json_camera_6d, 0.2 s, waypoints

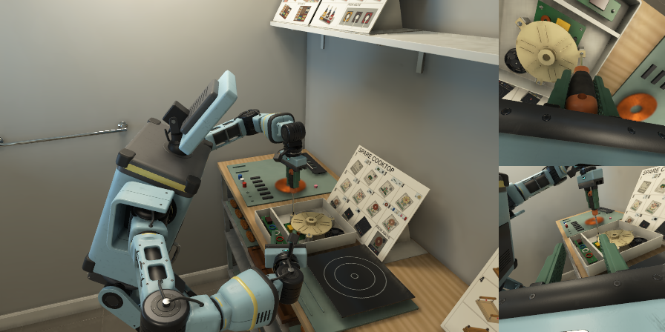R 103 206 1103, 4 -41 91, 100 -3 -6, 50. L 169 65 1449, 4 91 41, -49 -34 80, 33. Base. Camera 855, -4 -91 -42
{"right": {"position": [0.103, 0.206, 1.103], "rotation": [-0.048, -0.913, -0.405, 0.998, -0.026, -0.059], "gripper": 0.050}, "left": {"position": [0.169, 0.065, 1.449], "rotation": [-0.868, 0.238, -0.436, -0.495, -0.339, 0.800], "gripper": 0.033}, "base": [0.000, 0.000, 0.000]}

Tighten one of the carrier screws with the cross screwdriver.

{"right": {"position": [0.103, 0.206, 1.103], "rotation": [-0.043, -0.914, -0.404, 0.998, -0.018, -0.065], "gripper": 0.050}, "left": {"position": [0.169, 0.064, 1.449], "rotation": [-0.793, 0.283, -0.539, -0.607, -0.303, 0.734], "gripper": 0.000}, "base": [0.000, 0.000, 0.000]}
